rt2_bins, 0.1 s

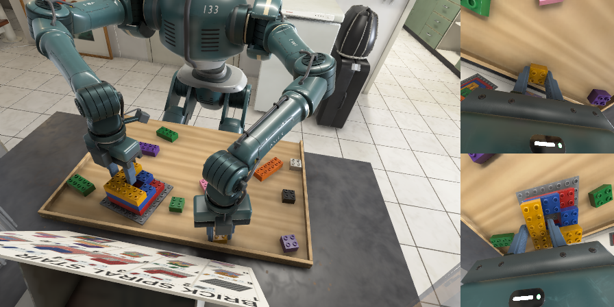R 538 -22 71, 0 0 -100, 17 98 0, 41. L 592 242 27, -1 0 -100, -35 94 1, 31. Base. Camera 872 296 549, -71 -13 -69, -25 97 8

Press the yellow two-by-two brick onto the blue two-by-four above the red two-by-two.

0 127 128 136 128 128 128 161 128 127 135 128 128 127 214 128 128 128
